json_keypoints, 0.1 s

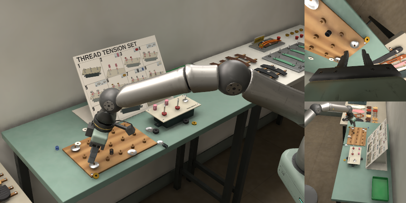R 783 -112 910, 29 -5 -95, 15 99 0, 41. Base. Camera 745 866 1685, -13 -85 -50, -99 13 4
{"arm": {"points": [747.8, -105.7, 1024.9, 778.6, -141.7, 910.5, 787.6, -81.3, 910.2]}, "base": [0.0, 0.0, 0.000]}

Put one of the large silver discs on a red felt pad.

{"arm": {"points": [747.5, -106.6, 1010.9, 778.3, -142.6, 896.5, 787.3, -82.3, 896.2]}}
